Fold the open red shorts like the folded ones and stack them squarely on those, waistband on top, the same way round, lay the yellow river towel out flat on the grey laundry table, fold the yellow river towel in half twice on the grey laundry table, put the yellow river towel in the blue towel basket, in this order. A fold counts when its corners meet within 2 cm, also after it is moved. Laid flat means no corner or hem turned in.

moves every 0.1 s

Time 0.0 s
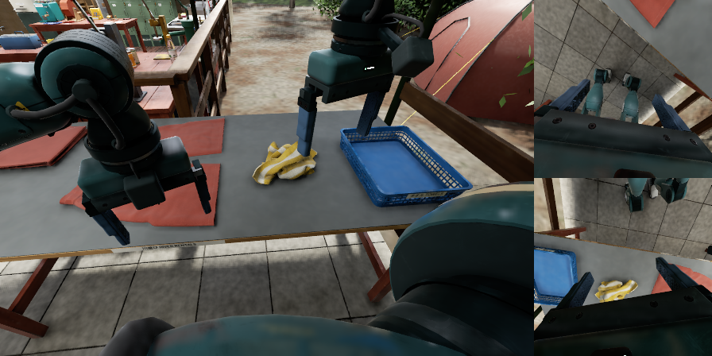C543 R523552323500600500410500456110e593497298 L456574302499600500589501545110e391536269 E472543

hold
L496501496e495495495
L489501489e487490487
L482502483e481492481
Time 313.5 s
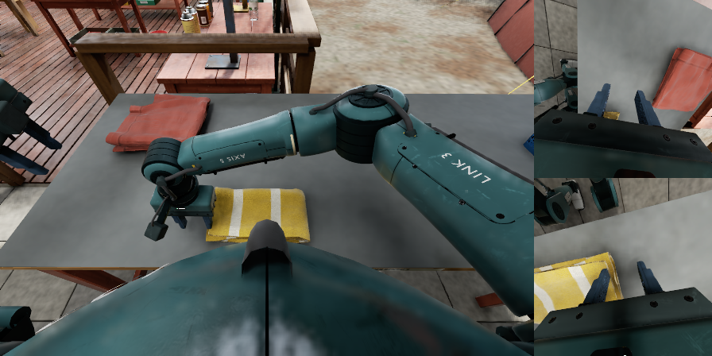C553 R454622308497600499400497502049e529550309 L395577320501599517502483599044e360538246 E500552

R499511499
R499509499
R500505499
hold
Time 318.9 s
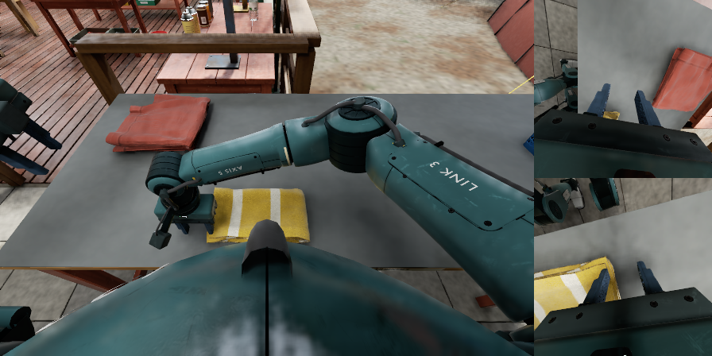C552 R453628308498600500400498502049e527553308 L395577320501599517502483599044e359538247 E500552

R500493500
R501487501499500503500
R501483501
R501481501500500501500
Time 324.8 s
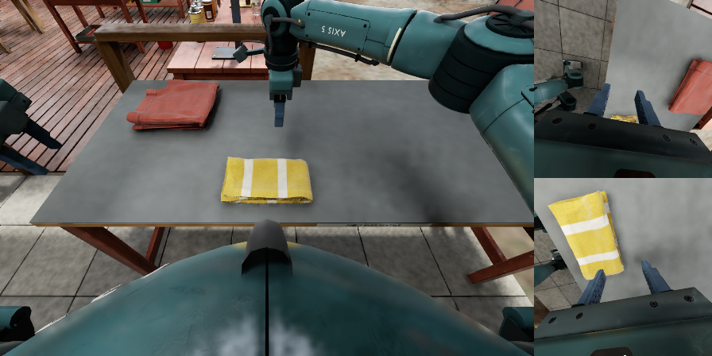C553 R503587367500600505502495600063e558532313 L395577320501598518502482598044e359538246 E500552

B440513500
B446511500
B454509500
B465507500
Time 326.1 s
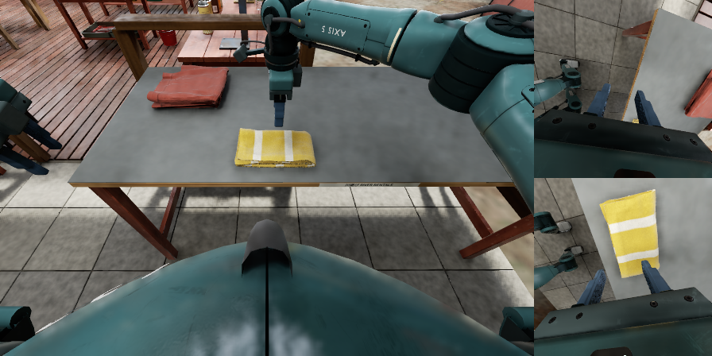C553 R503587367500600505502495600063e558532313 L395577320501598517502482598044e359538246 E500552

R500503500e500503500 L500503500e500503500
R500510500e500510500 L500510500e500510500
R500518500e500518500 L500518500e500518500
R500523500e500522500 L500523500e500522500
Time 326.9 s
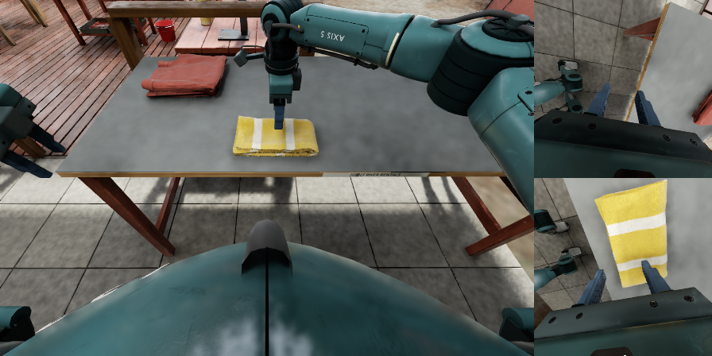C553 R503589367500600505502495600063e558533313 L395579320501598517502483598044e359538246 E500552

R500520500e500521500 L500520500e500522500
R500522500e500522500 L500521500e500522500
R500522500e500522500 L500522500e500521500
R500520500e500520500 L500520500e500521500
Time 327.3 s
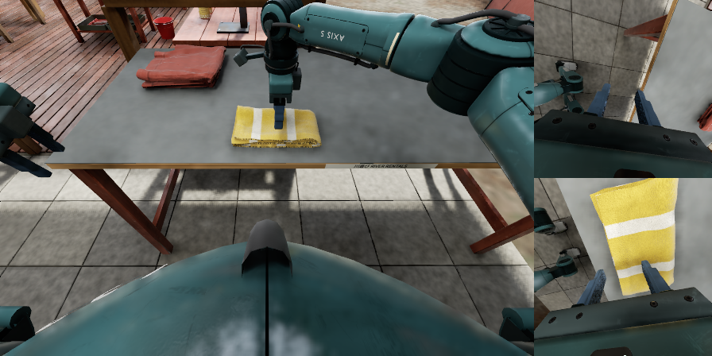C553 R503589367500600505502495600063e558533313 L395579320501598517502483598044e359538246 E500552

R500518500e500519500 L499518500e500521500
R500513500e500517500 L500514500e500520501
R500507500 L500507500e500512501
hold
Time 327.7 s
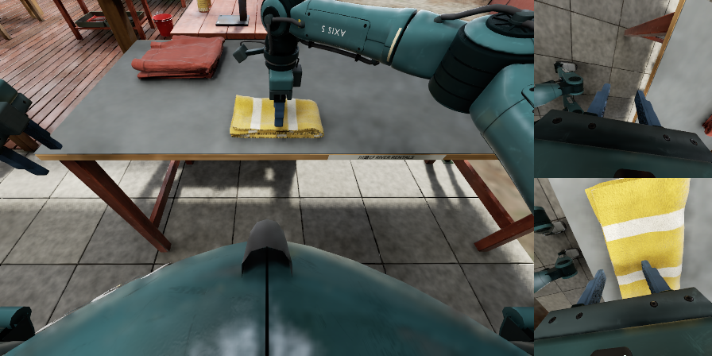C553 R503587367500600505502495600063e558532313 L395577320501598518502482598044e359538246 E500552

hold
hold
R500501500
E500499
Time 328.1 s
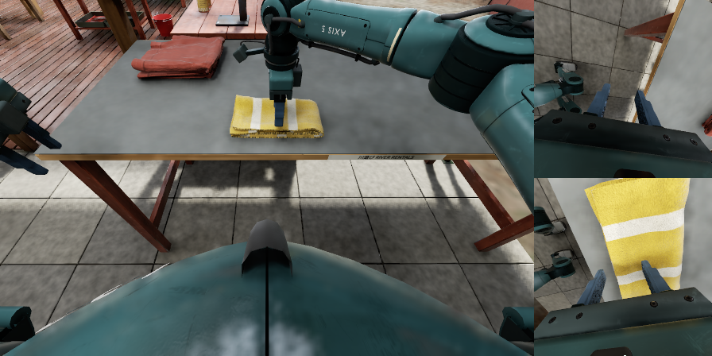C553 R503587367500600505502495600063e558532313 L395577320501598518502482598044e359538246 E500552

E500489
E500471
E500458
E500461
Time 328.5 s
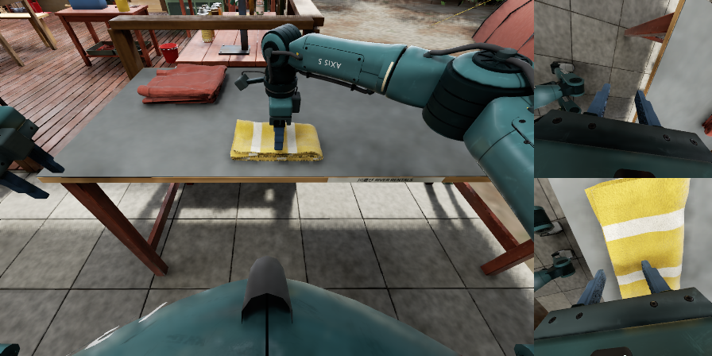C547 R503589366500600505502495600063e558534312 L395579320501598517502482598044e359539245 E500547

hold
hold
hold
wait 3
R500501500
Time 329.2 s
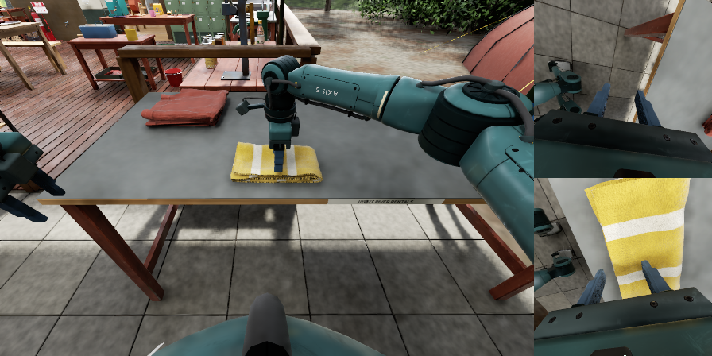C542 R503590365500600505502495600063e558536311 L395580319501598517502482598044e359541245 E500542

R500504500
R500507500
R500510500
R500511500
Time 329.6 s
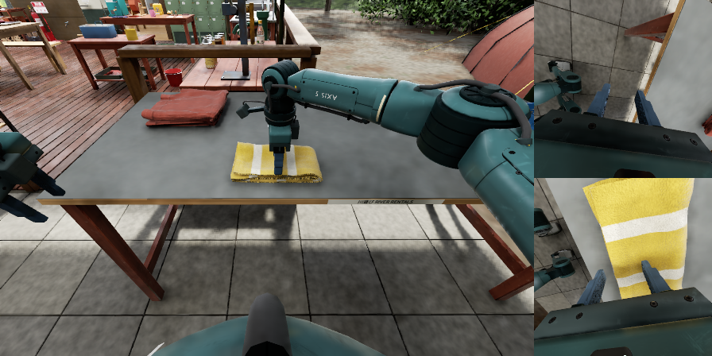C542 R503592365500600505502495600063e558537311 L395580319501598518502482598044e359541245 E500542

R500513500
R500513500
R500511500
R500508500
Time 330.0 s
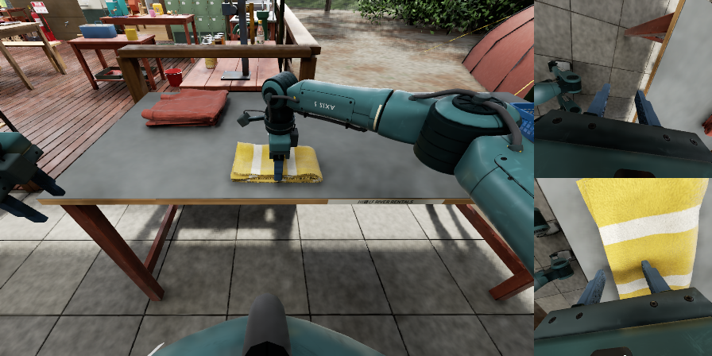C542 R503598365500600505502495600063e558539311 L395580319501598517502482598044e359541245 E500542

hold
R500502500
hold
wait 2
R500501500
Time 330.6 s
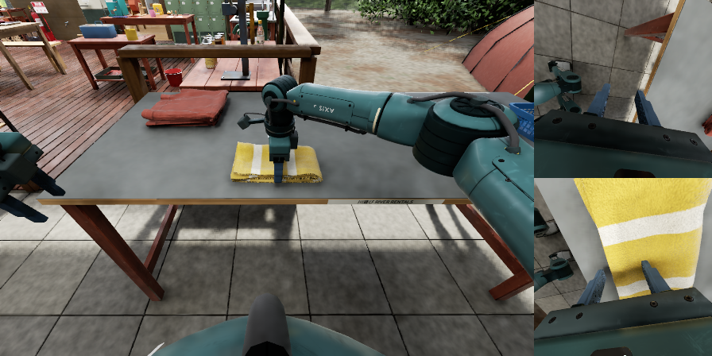C542 R503599365500600505502495600063e558540311 L395580319501598518502482598044e359541245 E500542

R500502500
R500503500
R500503500
R500503500
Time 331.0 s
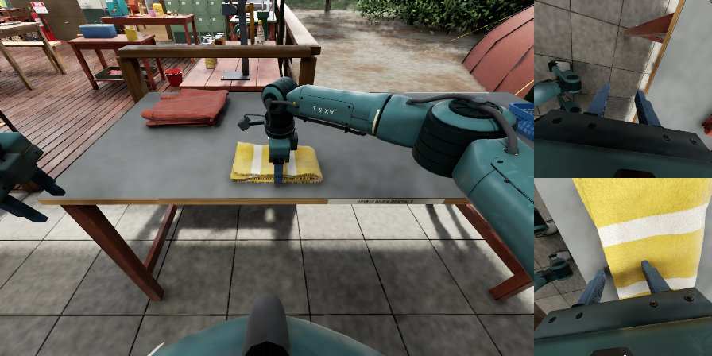C542 R503600365500600505502495600063e558541311 L395580319501598518502482598044e359541245 E500542

hold
R500503500
hold
hold
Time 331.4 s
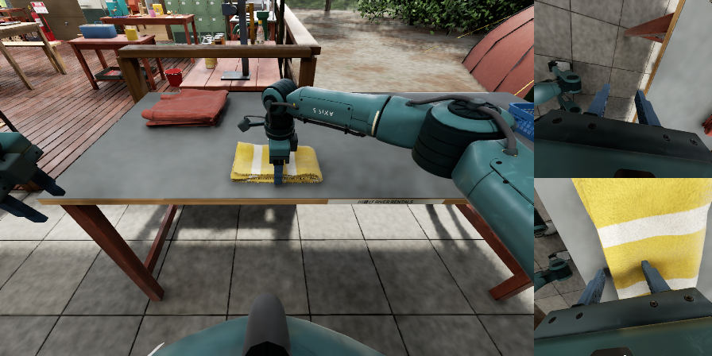C542 R503601366500600506502494600063e558541311 L395580319501598518502482598044e359541245 E500542

R500502500
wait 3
R500502499
R500502497
R500502495
R500502494
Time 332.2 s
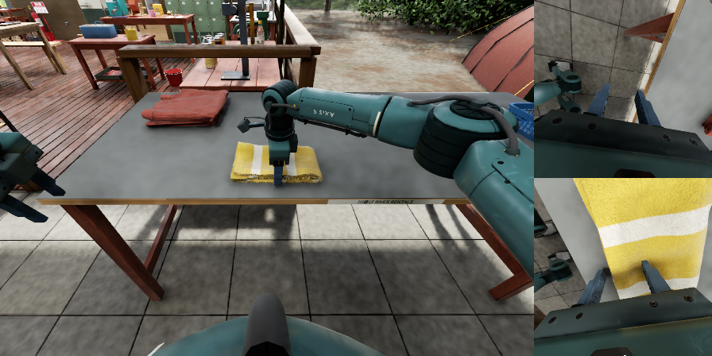C542 R503601365500600506502494600064e559541311 L395580319501598518502482598044e359541245 E500542

R500502493
R500502492
R501502491
R501503490
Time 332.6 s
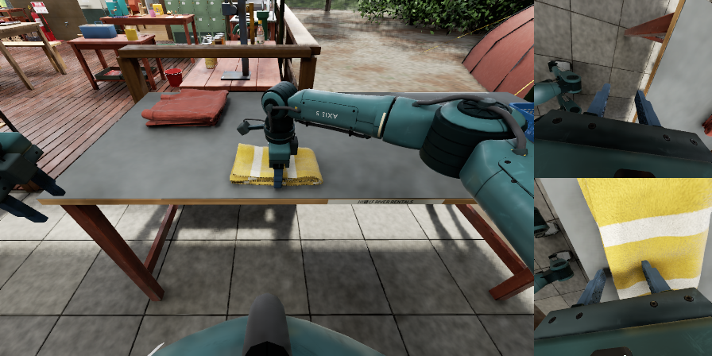C542 R503601362500600506502494600064e561541311 L395580319501598518502482598044e359541245 E500542

R500503490
R500503489
R500503489
R500503489
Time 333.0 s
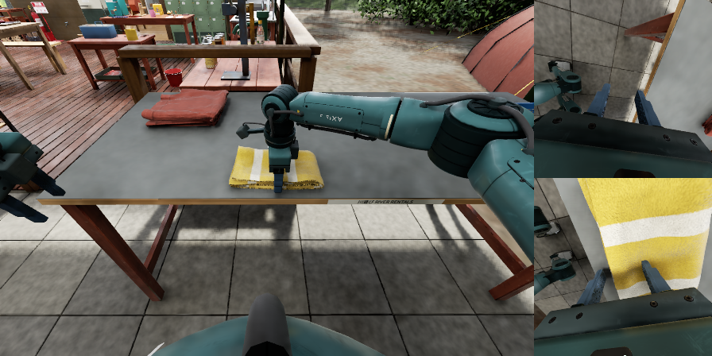C542 R503602359500600506502494600064e563540311 L395580319501598518502482598044e359541245 E500542

R501503488
R501503488
R500503488
R500503488
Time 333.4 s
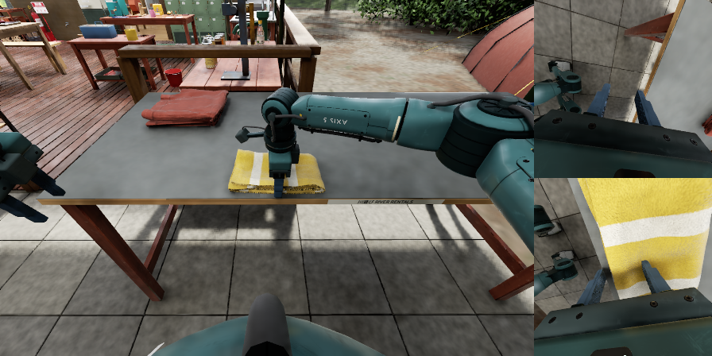C542 R503602354500600507502493600064e566540310 L395580319501598518502482598044e359541245 E500542

R501503488
R501504488
R500503488
R500503488
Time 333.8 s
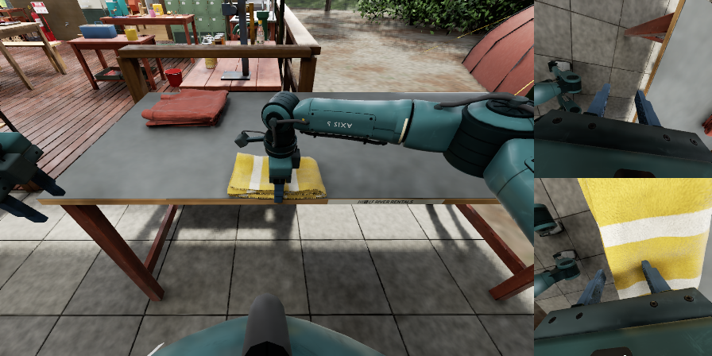C542 R503602350500600507502493600064e568540310 L395580319501598518502482598044e359541245 E500542

R500503488
R501504489
R501504490
R500503490
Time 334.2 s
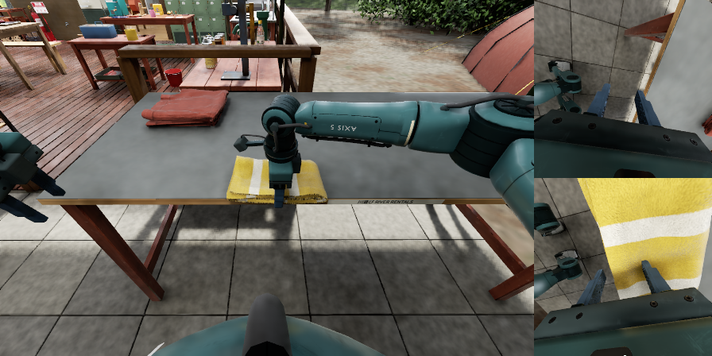C542 R503602346500600507502493600064e570539309 L395580319501598518502482598044e359541245 E500542

R500503490
R500503491
R501503492
R501503493
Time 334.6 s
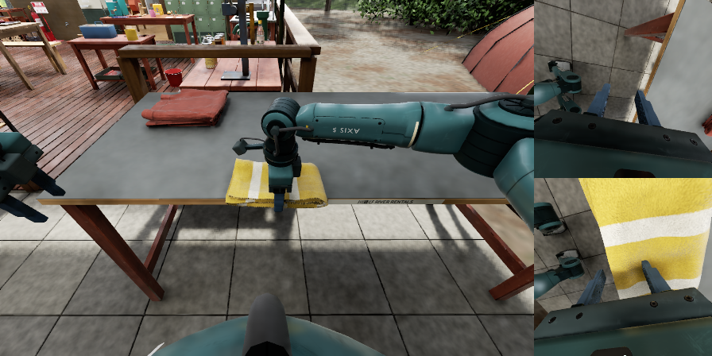C542 R502602343500600507502493600064e571539309 L395580319501598518502482598044e359541245 E500542

R501503494
hold
hold
hold
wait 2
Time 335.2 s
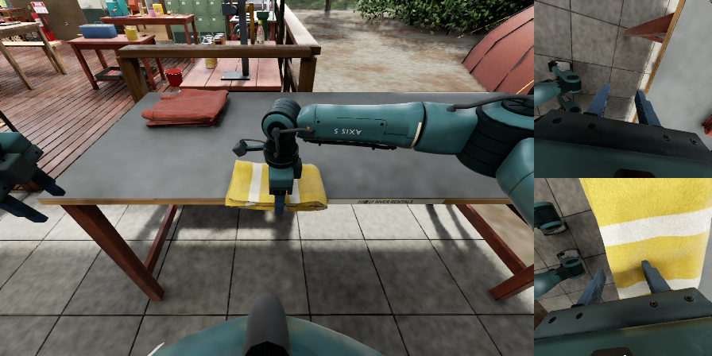C542 R502602341500600506502494600064e571539309 L395580319501598518502482598044e359541245 E500542

R500499500500500500500
R500498499
R501498498500499499500
R501498497501499499500
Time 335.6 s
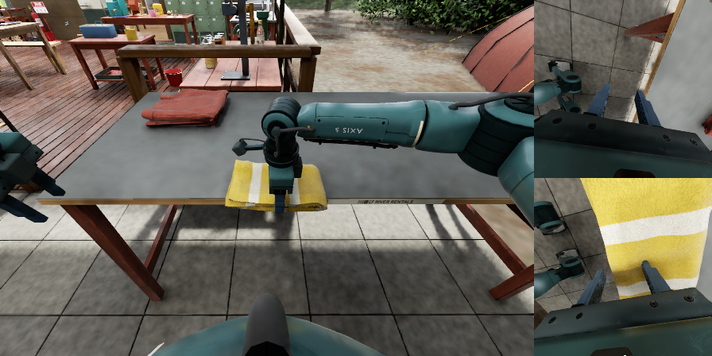C542 R503601341501600508501492600063e571538309 L395580319501598517502483598044e359541245 E500542

R500499498503500500500
R500500499506500500500
R500502500508500500500
R500502500509500500500
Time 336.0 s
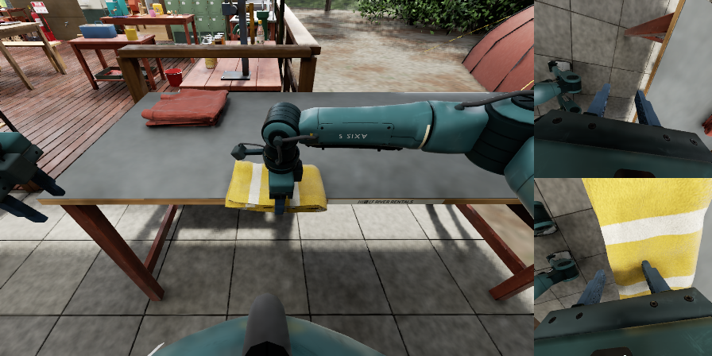C542 R503601341501599517501483599063e573538308 L395580319501598518502482598044e359541245 E500542

R500502500509500500500
R500503500509500500500
R500503500510500500500
R500503500511500500500
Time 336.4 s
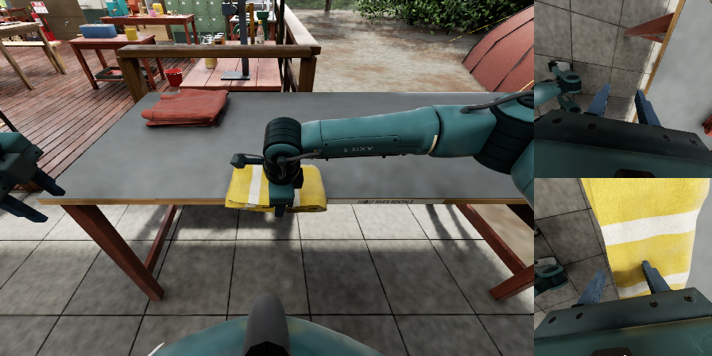C542 R503602341501596529501471596063e574537308 L395580319501598518502482598044e359541245 E500542

R500503500512500500500
R499503500512500500500
R500503500512500500500
R500504500512500500500
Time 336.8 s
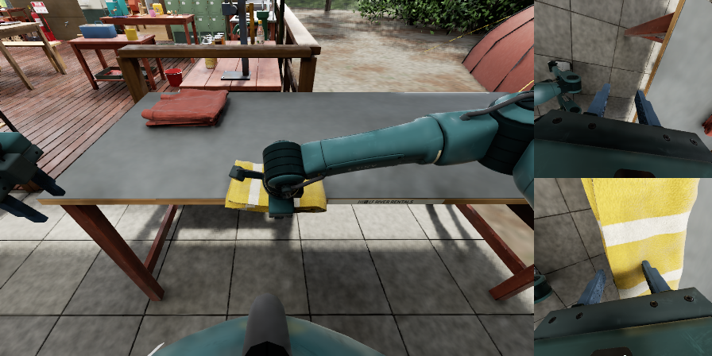C542 R503603341501589545501455589063e574537308 L395580319501598517502482598044e359541245 E500542

R500504501512500500500
R499503501512500500500
R499503501513499500500
R500503502513499500500
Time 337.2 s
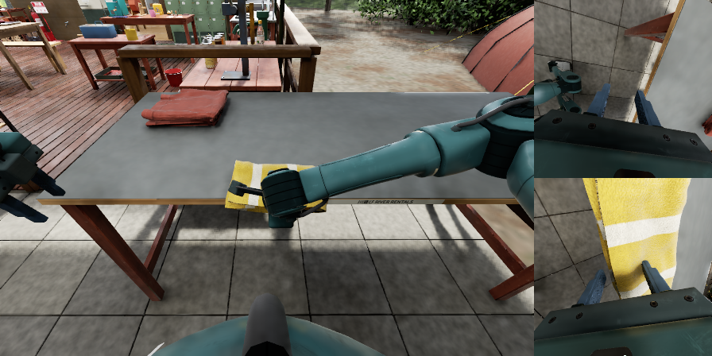C542 R503605341501578563501437578063e573539308 L395580319501598517502482598044e359541245 E500542

R500503502512500500500
R500503501511500500500
R500502501511500500500
R500502502511500500500
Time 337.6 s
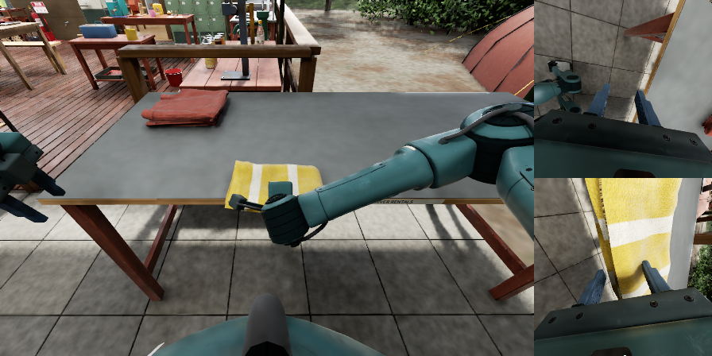C542 R503606342501568574501426568063e571541309 L395580319501598517502482598044e359541245 E500542

R500502502511500500500
R500502501510500500500
R500501501510500500500e491503502
R500501501509500500500
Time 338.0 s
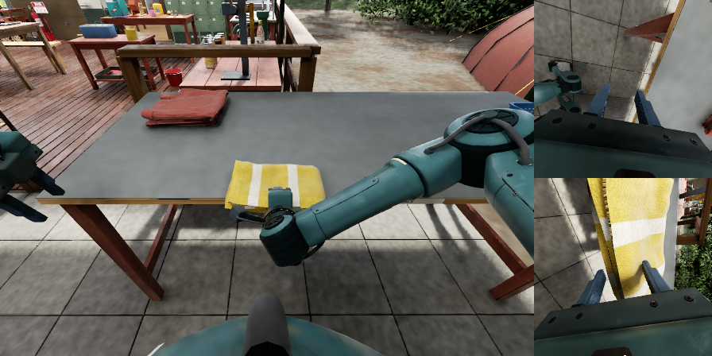C542 R503606343501554584501416554063e568543310 L395580319501598517502483598044e359541245 E500542

R500500501508500500500
R500499500507500500500
R500497500505500500500
R500495500504500500500
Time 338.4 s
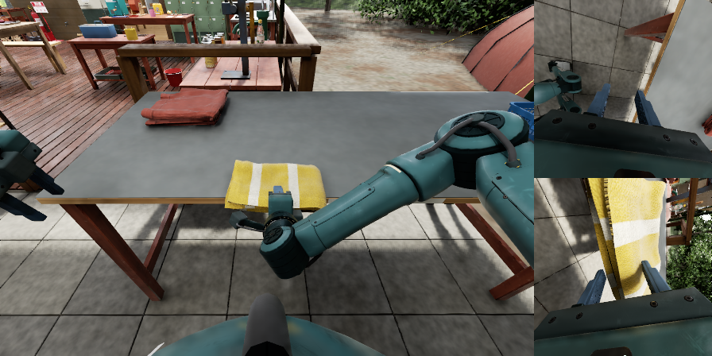C542 R503605343501547588500412547063e566545310 L395579319501598518502482598044e359541245 E500542

R500494500503500500500
R500495500502500500500
R500497500e497497500
R500499500501500500500e498498500
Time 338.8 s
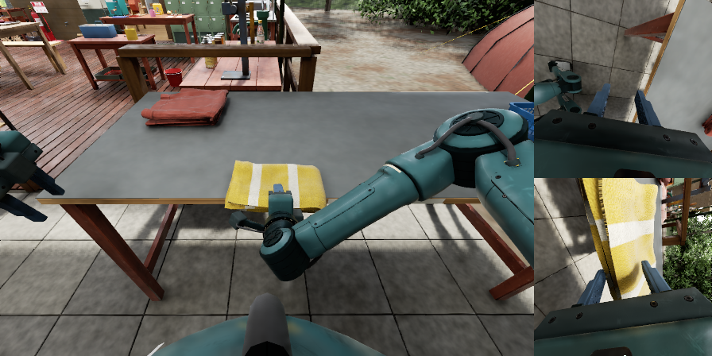C542 R503604343501544590500410544063e566545310 L395580319501598518502482598044e359541245 E500542

Re499499500
hold
hold
R500500501
R500500503 L500500500
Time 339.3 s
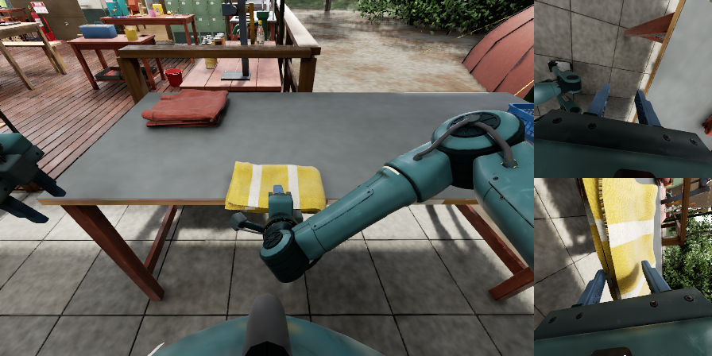C542 R503605343501543590500410543063e565545310 L395581319501598517502483598044e359541245 E500542

R500499506
R500499506500501500500
R500499505
R500499503
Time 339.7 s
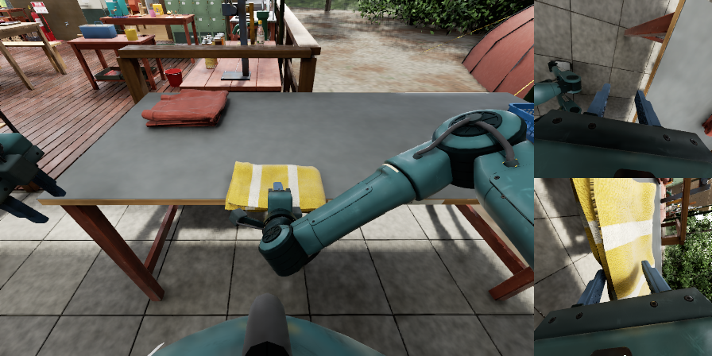C542 R503604345502543590501410543063e565544310 L395581319501598518502482598044e359541245 E500542

R500497502
R500495501
R500494500
R500494500
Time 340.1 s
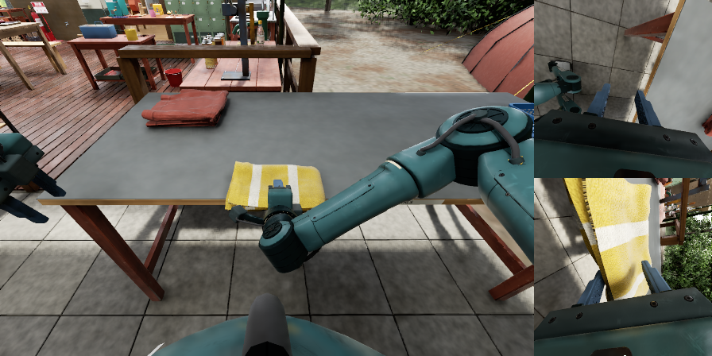C542 R503603346502543590501410543063e566543310 L395581319501598518502482598044e359541245 E500542

R500494500501500500500
R500494500
R500494500
R500494500
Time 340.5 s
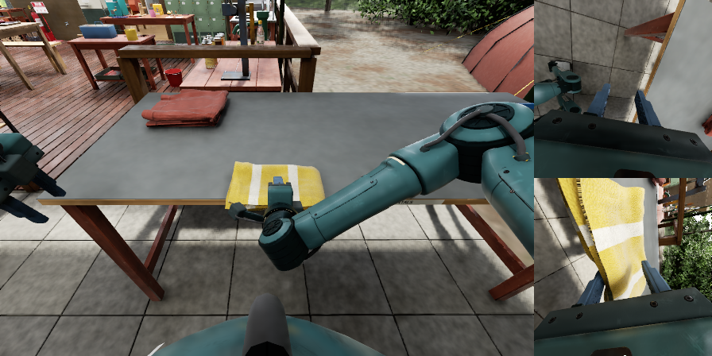C542 R503600346502542591501409542063e566542310 L395581319501598518502482598044e359541245 E500542

R500494501
R500496501
R500498500
hold
hold
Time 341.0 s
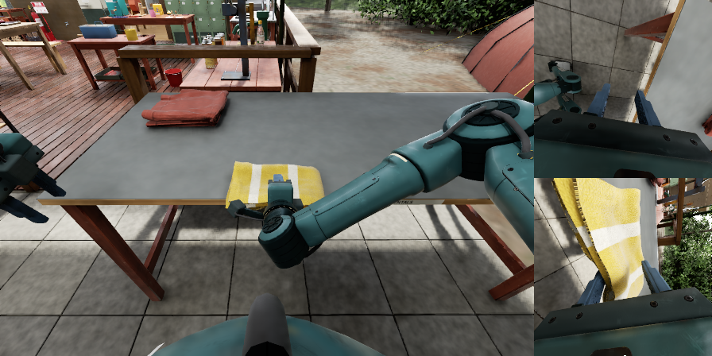C542 R503598346502542591501409542063e567541310 L395581319501598518502482598044e359541245 E500542

R500500500500500500479
hold
hold
hold
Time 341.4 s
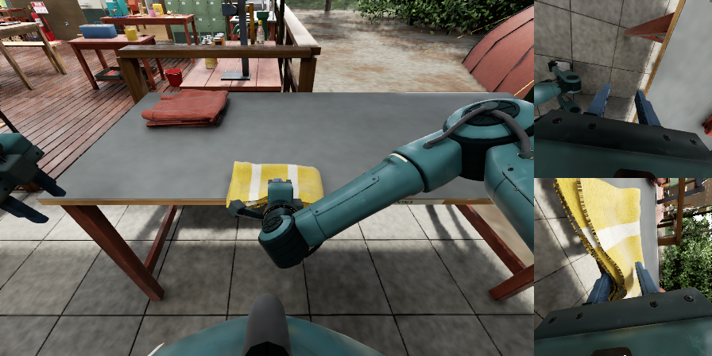C542 R503598346502542591501409542042e567541310 L395581319501598518502482598044e359541245 E500542

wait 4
R500500500500500500481
hold
hold
hold
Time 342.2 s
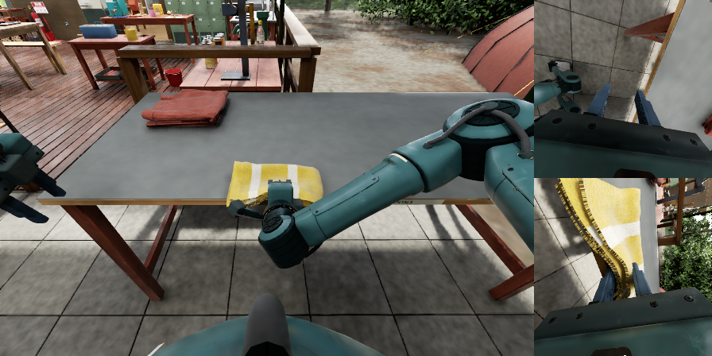C542 R503598346502542591501409542025e567541310 L395581319501598518502482598044e359541245 E500542

hold
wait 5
R500500500500500500490
R500500500500500500490
R500500500500500500490
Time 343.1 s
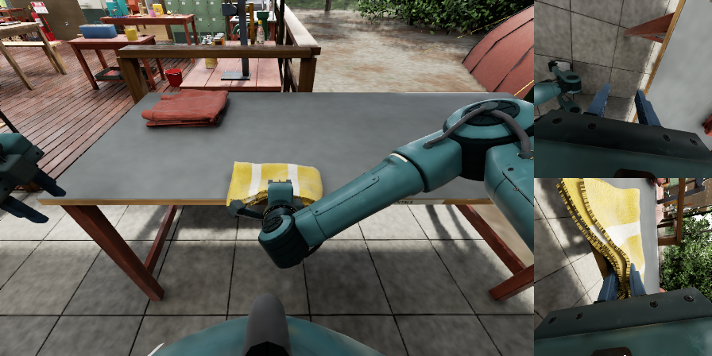C542 R503598346502543590501410543018e567541310 L395581319501598518502482598044e359541245 E500542

R500500500500500500491
R500500500500500500491
R500500500500500500491
R500500500500500500492
R500500500500500500492
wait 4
R500496501499500500500
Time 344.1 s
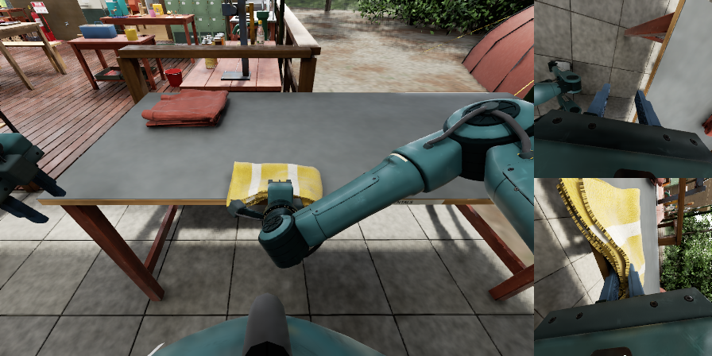C542 R503598346502543590501410543016e567541310 L395581319501598518502482598044e359541245 E500542

R500493501497500500500
R500491502496500500500
R500491502496500500500
R500490502495500500493
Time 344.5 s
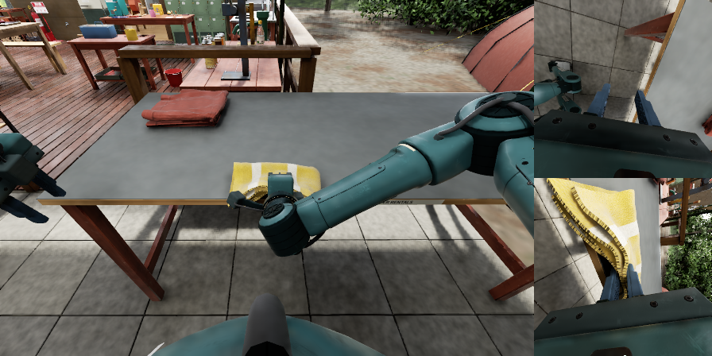C542 R503596346502547588501412547013e569538309 L395581319501598518502482598044e359541245 E500542

R500490502494500500493
R501489503494500500494
R500488504494500500500e506486497
R500488504493500500500e505487497
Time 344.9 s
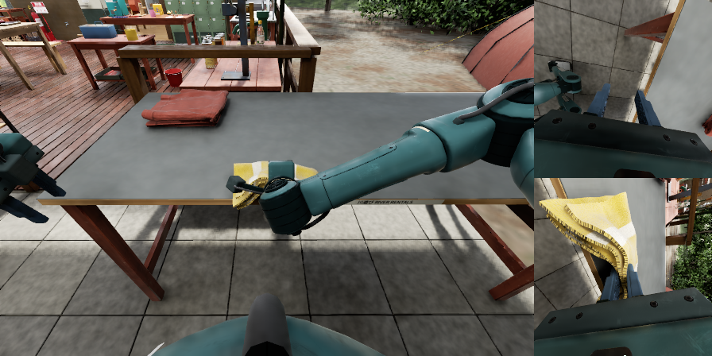C542 R503591347502554584501416554013e571533308 L395581319501598517502483598044e359541245 E500542

R500488504493500501500e506487496
R501488505492500501500e506489496
R500488505492500500494
R500488506492500500494
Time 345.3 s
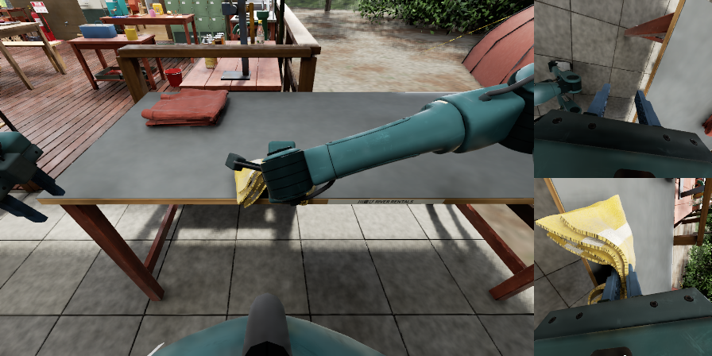C542 R503585349501564577501423564010e574528307 L395580319501598518502482598044e359541245 E500542

R500490506492500500495
R500490506491500501500
R500489507491500500500
R500489508491500500500
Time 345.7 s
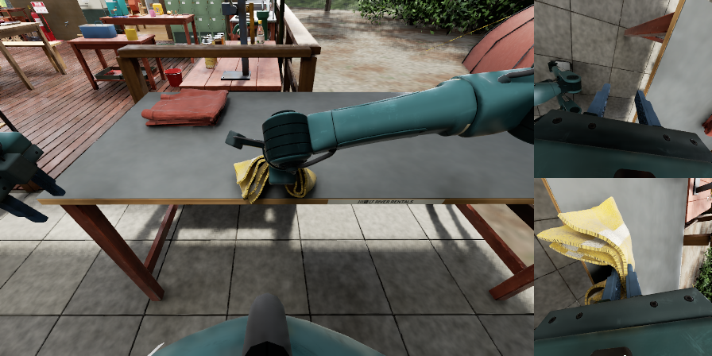C542 R503580352501573569501431573010e575525306 L395580319501598518502482598044e359541245 E500542

R500490508491500500500
R501489508492500500500
R500488508492500500500
R500488508492501500500
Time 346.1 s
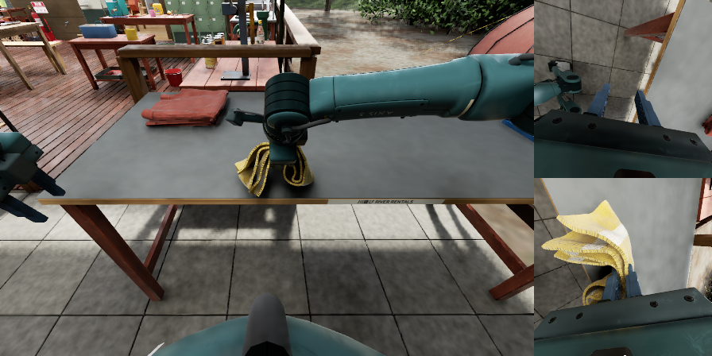C542 R503576355501580561501439580010e575523305 L395580319501598517502482598044e359541245 E500542

R500488508492501500500
R500487508492500500500
R500486508492500500500
R500486508493500500500
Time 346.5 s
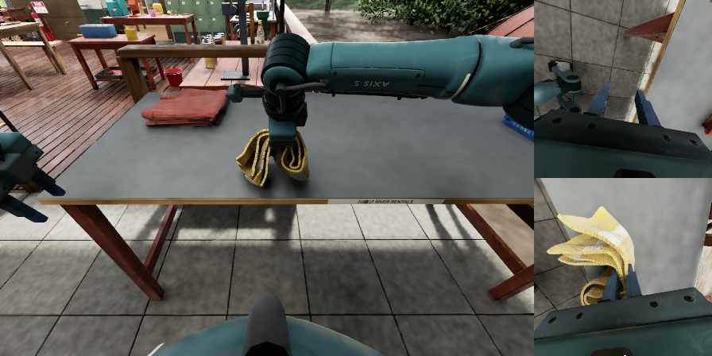C542 R503571359501586551502449586010e573521305 L395580319501598517502482598044e359541245 E500542

R501487507493500500500
R501487507493500500500
R500488507494500500500
R500489507495500500500
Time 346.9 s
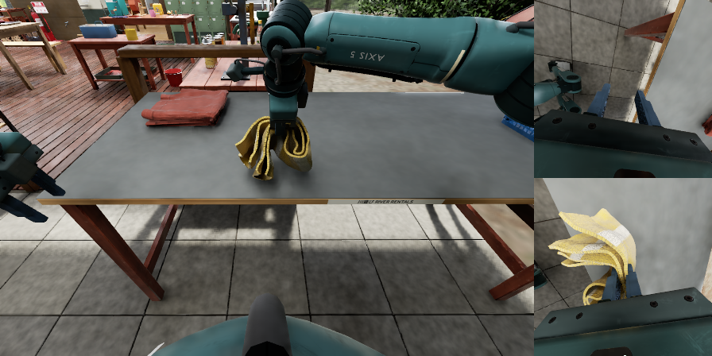C542 R503565362501591542501458591010e570520306 L395580319501598518502482598044e359541245 E500542

R500489506495500500500
R500490505495500500500
R500492504496500500500
R500495502
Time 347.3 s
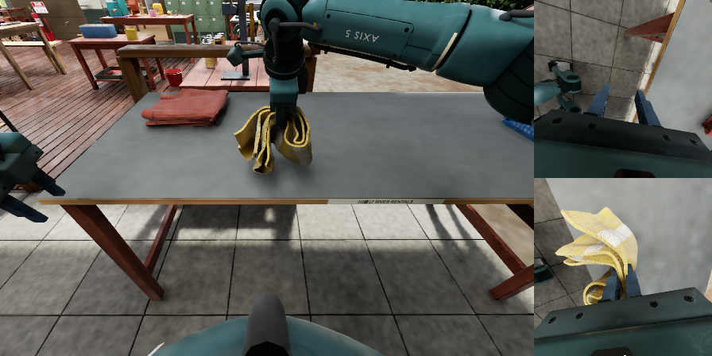C542 R503560364501594535501465594010e566519306 L395580319501598518502482598044e359541245 E500542

hold
hold
hold
hold
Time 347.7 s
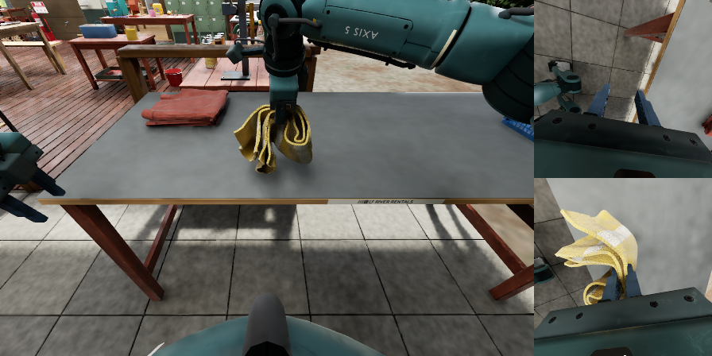C542 R503560365501594535501465594010e566518306 L395580319501598517502482598044e359541245 E500542

hold
hold
hold
hold
